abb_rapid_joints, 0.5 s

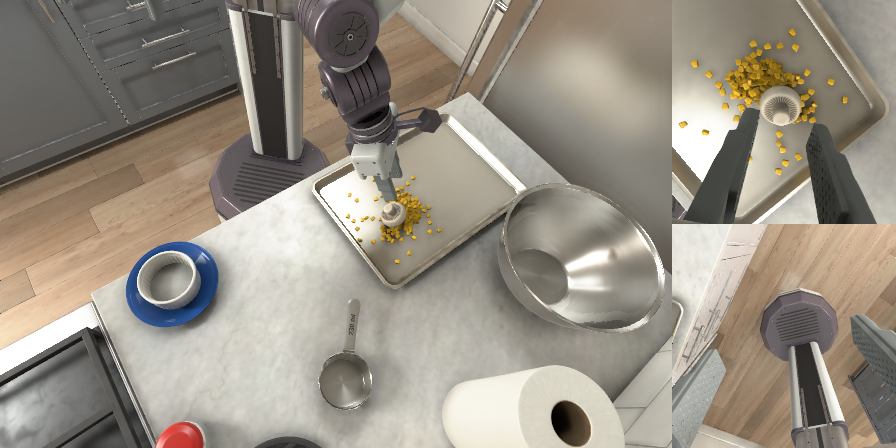R joints 132 5 -103 87 -84 42 169, 476 -10 1265, 0 0 -100, 0 -100 0, 104. L joints 113 37 -133 101 -79 -3 53, 510 396 1031, 5 43 -90, 100 -10 1, 38. Torso joints 817. Camera 875 312 1557, -46 0 -89, -16 98 8
T_ROB_R: MoveAbsJ [131.6,5.4,-103.5,87.4,-83.5,41.5,169.4], vmax, fine, tool0;
T_ROB_R: g_MoveTo 104.0;
T_ROB_L: MoveAbsJ [112.9,37.0,-133.0,100.7,-79.0,-2.8,53.1], vmax, fine, tool0;
T_ROB_L: g_MoveTo 37.8;
Set_torso [817.4];

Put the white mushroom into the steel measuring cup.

T_ROB_R: MoveAbsJ [131.6,5.5,-103.4,87.7,-83.5,41.5,169.6], vmax, fine, tool0;
T_ROB_L: MoveAbsJ [103.2,36.7,-134.1,94.7,-72.9,-8.6,51.1], vmax, fine, tool0;
